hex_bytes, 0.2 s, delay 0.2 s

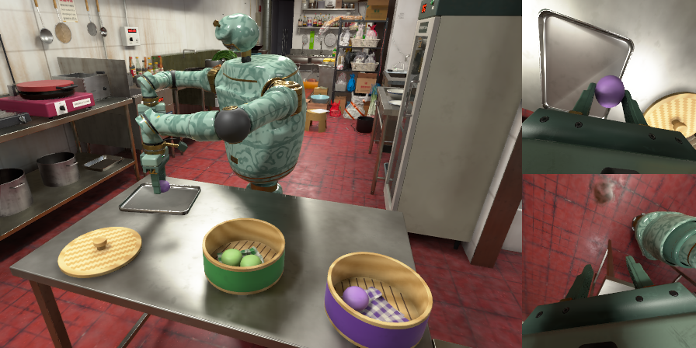R -465 410 1330, 0 100 0, 95 0 31, 60. L -324 464 906, 0 100 0, -3 0 -100, 46. Base. Camera 554, 1 42 91, 100 -1 0

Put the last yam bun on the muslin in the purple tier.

8008008008008008007549AE9787B37F080181D957800800800
